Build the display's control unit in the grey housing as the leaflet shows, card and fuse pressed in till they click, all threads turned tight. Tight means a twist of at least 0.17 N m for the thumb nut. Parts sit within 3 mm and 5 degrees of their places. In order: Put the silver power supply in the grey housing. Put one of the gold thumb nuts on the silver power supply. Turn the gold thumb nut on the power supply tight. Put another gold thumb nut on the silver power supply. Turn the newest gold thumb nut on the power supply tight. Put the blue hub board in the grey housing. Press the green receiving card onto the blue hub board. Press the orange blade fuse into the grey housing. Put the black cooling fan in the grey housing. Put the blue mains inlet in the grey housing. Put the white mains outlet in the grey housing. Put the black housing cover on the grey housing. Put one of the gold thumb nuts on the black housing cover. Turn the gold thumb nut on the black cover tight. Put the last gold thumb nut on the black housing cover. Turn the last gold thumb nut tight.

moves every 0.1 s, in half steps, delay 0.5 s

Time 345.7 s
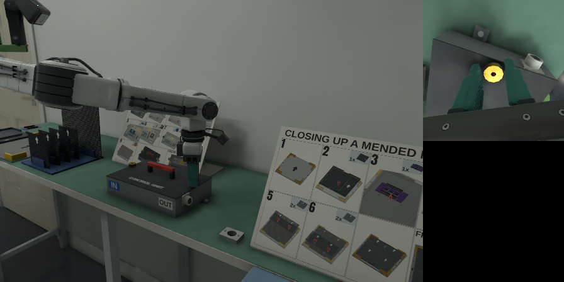C517 R488595463500600499508499400031e420519419

R500500500502390500500
R500498500500388500500
R498500500500388502500
R500500502500388502500
R500500498500388500500
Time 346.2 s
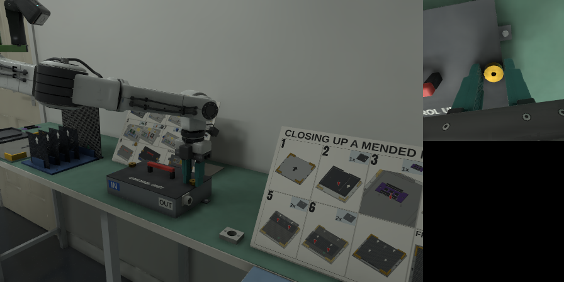C517 R488595463500600499590500457031e420519419

R500500500500388500500
R498498500500390500500
R498498500500396500500
R500498500500434500500
hold
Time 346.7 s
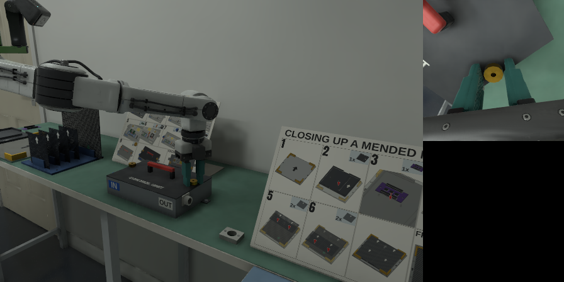C517 R488595463500600500582500557031e420520419

R500500500
R500500500500500500469
hold
hold
hold
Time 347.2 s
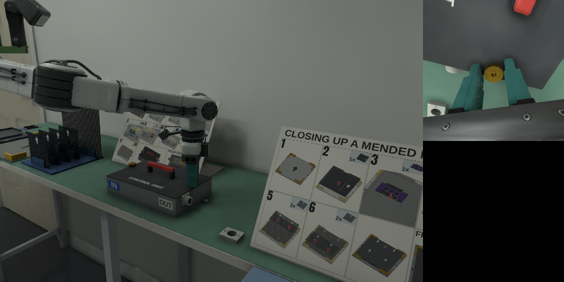C517 R488595463500600500506500600031e420520419

hold
hold
hold
hold
R498500500500508500500
R500500500500546500500
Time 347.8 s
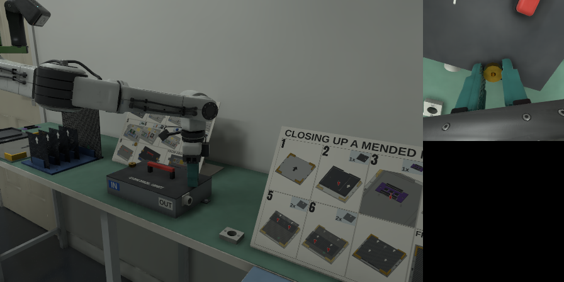C517 R488595463500600500505500600025e420520419

R500500500500588500500
R500500500500608500500
R498500500500612500500
R498500500500612500500
R500500500500612500500
R500500500500612498500
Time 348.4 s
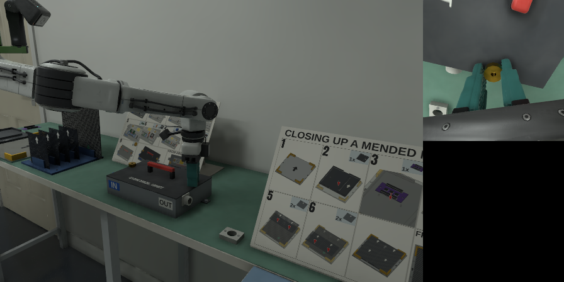C517 R488595463500600499519501598024e420520419

R500500500500612498500
R500500500500610498500
R500500500500610498500
R500500500500612498500e496506496
R500500500500612498500
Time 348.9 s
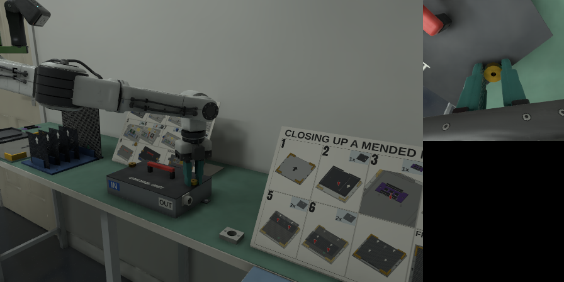C517 R488595463500600500594501534024e420519419

R500500500498612498500
R500500500498612500500
R500500500500612500500
R500500500500612500500
R500500500498612500500
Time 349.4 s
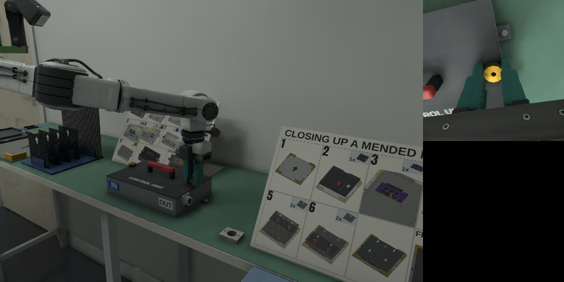C517 R488595463500600500576500436024e420520419

R500500500498612498500
R500500500500612498500
R500500500500612500500
R500500500500612500500
R500500500500604500500
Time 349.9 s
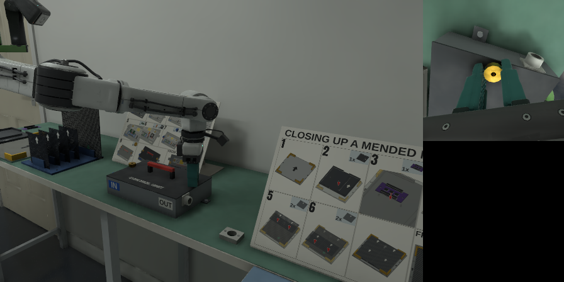C517 R488595463500600500482500402024e420519419

R500500500500564500500
R500500500500522500510
R500500500500504500507
hold
hold
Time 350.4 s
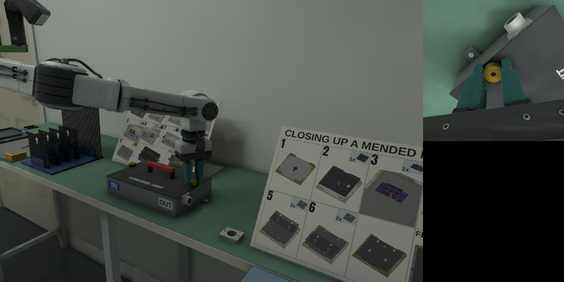C517 R488595463500600500406500466024e420519419

hold
hold
hold
hold
hold
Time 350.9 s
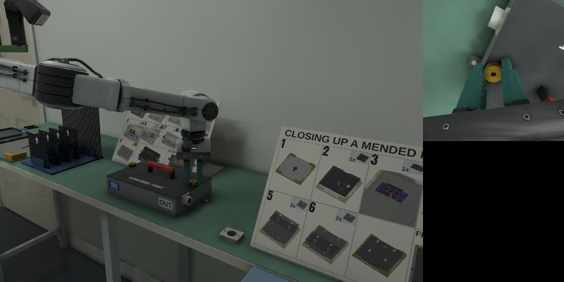C517 R488595463500600500400500495025e420519419

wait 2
R498498500500456500500
R498498500500412500500
R500498500500398500500
R500498500500396500500
R500498500500396500500
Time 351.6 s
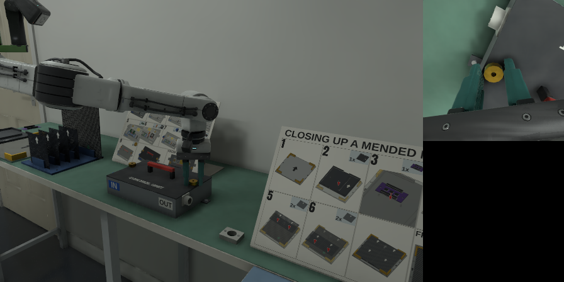C517 R488595463500600500400500495031e420519419

R500498500500396500500
R500500500500396500500
R500500500500394500500
R500500500500394502500
R498498500500396502500
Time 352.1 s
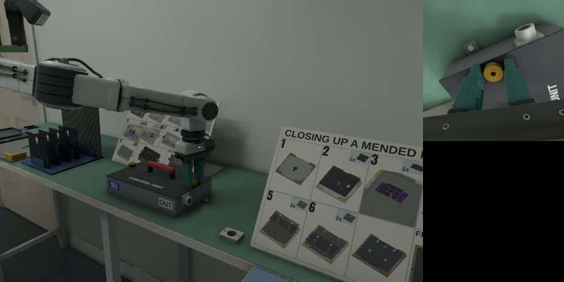C517 R488595463500600499435500424031e420519419

R498498502500396500500
R500500500500396500500
R500500500500396500500
R500500500500396502500
R500498500500396502500
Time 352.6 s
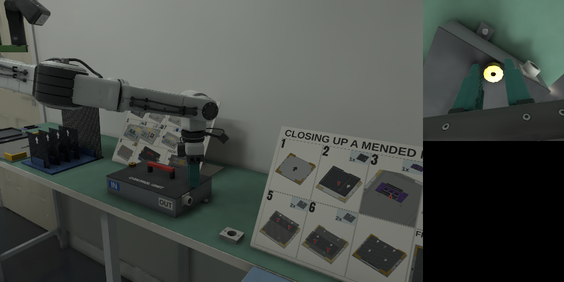C517 R488595463500600499527499404031e420519419

R500500500502402500500
R500500500502438500500
R500498500500478500500
hold
R498500498500500500469
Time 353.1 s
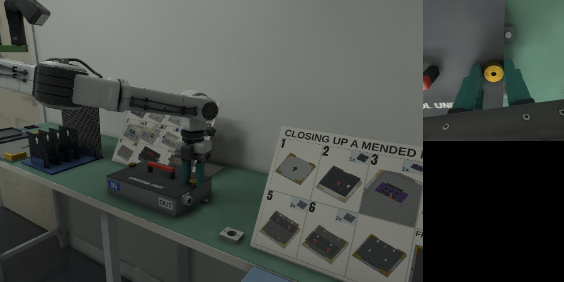C517 R488595463500600499595500469031e420519419

hold
R500500500
hold
hold
hold
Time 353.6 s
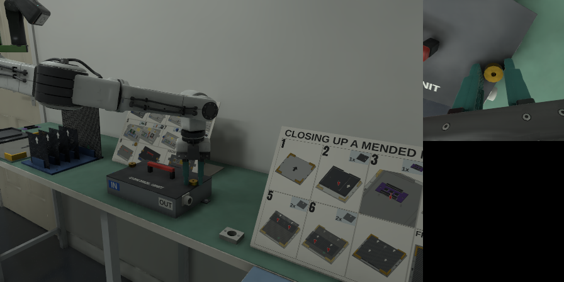C517 R488595463500600500600500506031e420519419

hold
hold
R498498500500524500500
R498498500500548500500
R498498500500556500500e498506498
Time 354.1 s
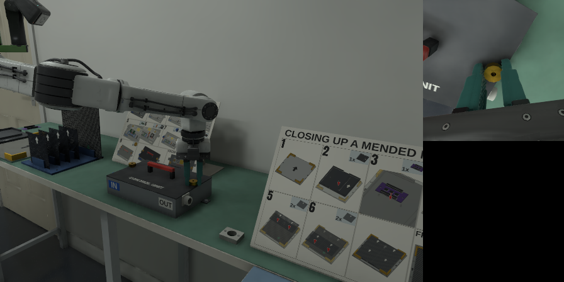C517 R488595463500600500600500506024e420519419

R500498500500556500500
R498498500500556500500
R498498500500556500500
R498498500500556500500
R498498500500556500500
R498498500500556500500
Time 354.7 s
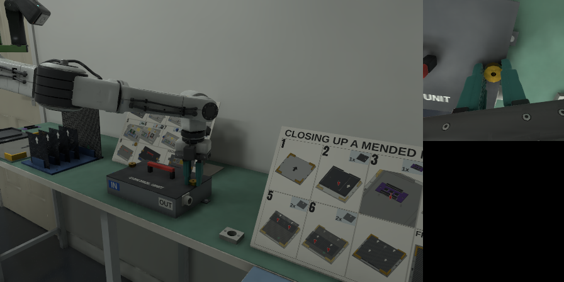C517 R488595463500600500596500473024e420519419

R498498500500556500500
R498498500498556500500
R498498500498556500500
R498498500500556500500
R498498500500556500500
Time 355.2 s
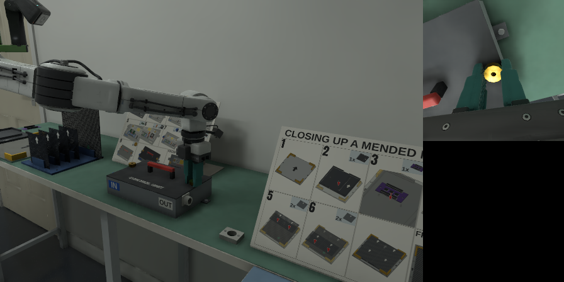C517 R488595463500600500570500429024e420520419

R498498500498556500500
R498498500498556500500
R498498500500556500500
R498498500500556500500
R498498500500556500500
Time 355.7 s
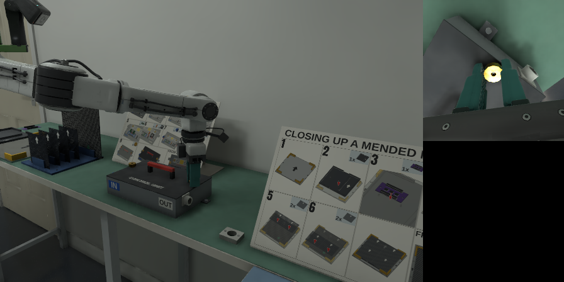C517 R488595463500600500525500403024e420519419

R498498500500554500500
R498498500500540500500
R500498500500498500500
hold
hold
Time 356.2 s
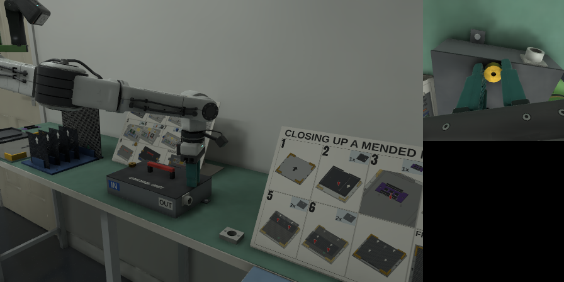C517 R488595463500600500473500404024e420519419

hold
hold
R500498500500508500500
R500498500500518500500
hold
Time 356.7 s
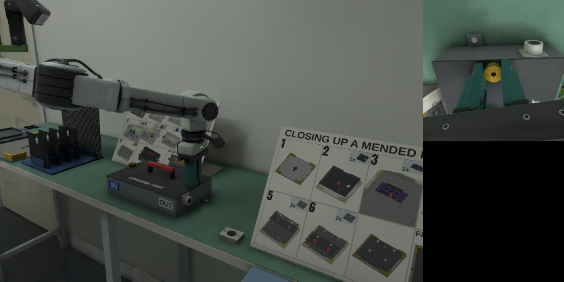C517 R488595463500600500460500408023e420519419

R500498500500506500500
hold
hold
R500498500500502500510
R500498500500502500508
hold
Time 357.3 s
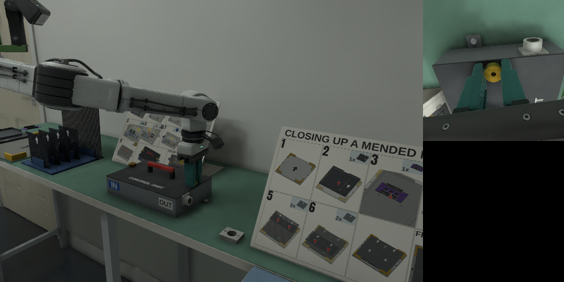C517 R488595463500600500454500411023e420519419

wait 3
R498494500
R498482500
R496466500
R492448500
R478436499500500490540
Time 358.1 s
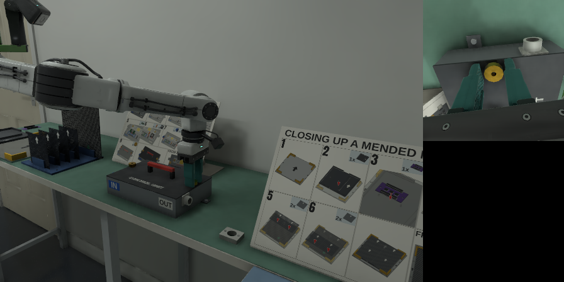C517 R488595463500600500453500412031e420519419

R460434499499500474540
R446438500499500464540
R436448502499500458540
R432456502501500456540
R436464502501500466540
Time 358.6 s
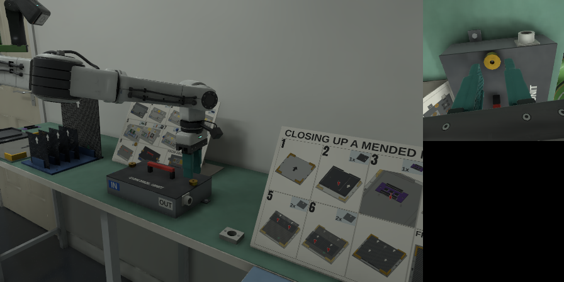C517 R486586463501600500452500412031e420515418

R450476504501500478534
R472488503
R490496500500500498500
hold
hold
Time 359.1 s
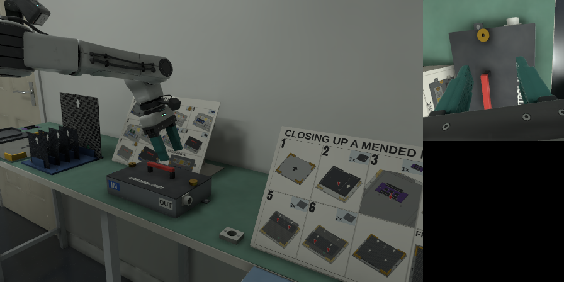C517 R471571463536593499455517412065e405500399

hold
hold
hold
hold
hold
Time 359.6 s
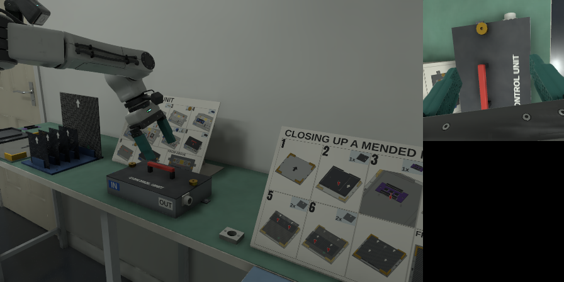C517 R466569464543590499456520412094e400496395

hold
hold
hold
hold
hold
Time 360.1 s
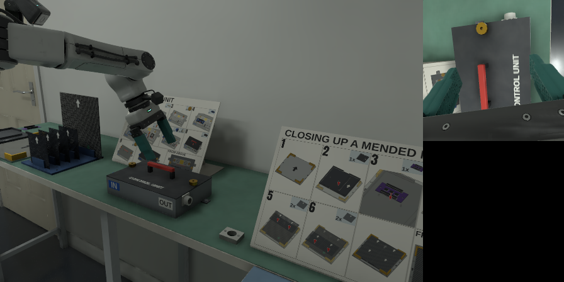C517 R466569464543590499456520412094e400497395

hold
hold
hold
hold
hold
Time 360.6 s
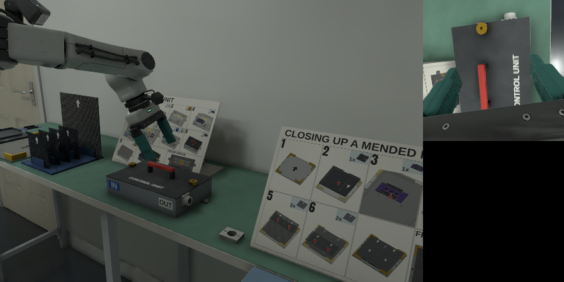C517 R466569464543590499456520412094e400497395

done
